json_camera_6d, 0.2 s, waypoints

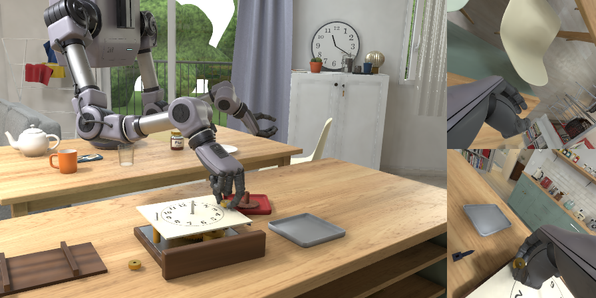R 7 119 1037, -2 97 24, 82 15 -55, 17, tips 14 30 124, 22 61 125, 5 62 126, -11 40 62, -27 38 56. L 191 -97 1728, 96 -8 25, -1 -97 -24, 17, tips 15 -31 124, 22 -62 125, 5 -63 125, -12 -63 121, -32 -64 109. Base. Camera 1301, 2 -97 -23
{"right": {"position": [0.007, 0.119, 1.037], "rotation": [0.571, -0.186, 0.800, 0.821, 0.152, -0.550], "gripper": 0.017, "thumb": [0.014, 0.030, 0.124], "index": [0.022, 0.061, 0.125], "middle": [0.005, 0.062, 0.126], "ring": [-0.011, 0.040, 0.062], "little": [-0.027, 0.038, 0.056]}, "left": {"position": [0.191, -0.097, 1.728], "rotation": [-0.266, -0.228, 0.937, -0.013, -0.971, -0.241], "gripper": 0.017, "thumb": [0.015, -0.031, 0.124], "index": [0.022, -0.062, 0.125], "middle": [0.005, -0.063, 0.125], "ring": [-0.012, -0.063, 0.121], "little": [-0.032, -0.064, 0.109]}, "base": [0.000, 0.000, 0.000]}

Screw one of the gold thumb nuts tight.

{"right": {"position": [0.007, 0.120, 1.037], "rotation": [0.877, -0.093, 0.471, 0.479, 0.220, -0.850], "gripper": 0.002, "thumb": [0.017, 0.051, 0.116], "index": [0.021, 0.050, 0.121], "middle": [0.005, 0.050, 0.120], "ring": [-0.011, 0.041, 0.059], "little": [-0.027, 0.038, 0.055]}, "left": {"position": [0.191, -0.097, 1.728], "rotation": [-0.265, -0.228, 0.937, -0.013, -0.971, -0.241], "gripper": 0.016, "thumb": [0.015, -0.031, 0.124], "index": [0.021, -0.062, 0.125], "middle": [0.005, -0.064, 0.125], "ring": [-0.012, -0.062, 0.122], "little": [-0.032, -0.063, 0.109]}, "base": [0.000, 0.000, 0.000]}
